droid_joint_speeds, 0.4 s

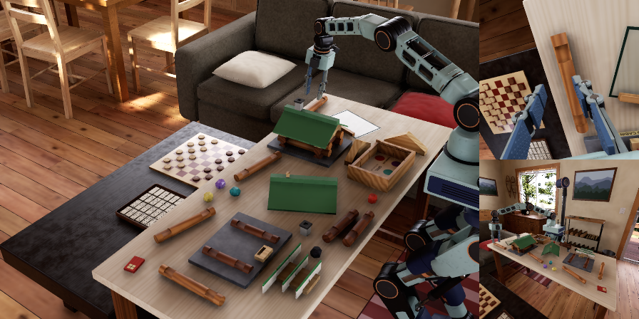R joints 16 64 -13 46 15 65 63, 703 -243 76, 14 -1 -99, -99 0 -14, 45. Torso joints 286. Base. Camera -274 1562 1093, 50 -67 -55, -81 -59 -3

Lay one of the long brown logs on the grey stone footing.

[-0.08, -0.09, 0.00, 0.19, 0.00, -0.07, 0.03, 0.70, 0.000, 0.000, 0.000, 0.000]
